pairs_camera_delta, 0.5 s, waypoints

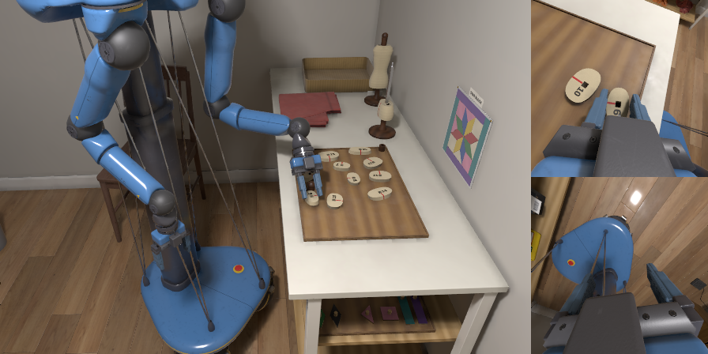R -297 256 1360, 3 81 58, -70 43 -57, 94. L 151 55 1367, 18 97 -15, -97 15 -17, 41. Base. Camera 1683, -3 -81 -58

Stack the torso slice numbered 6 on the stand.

L: position x=+55 y=-95 z=-2 rotation rx=+2.5 ry=-16.8 rz=-12.3 grip=-2 | base forward=+0 left=+0 turn_left=+0.0
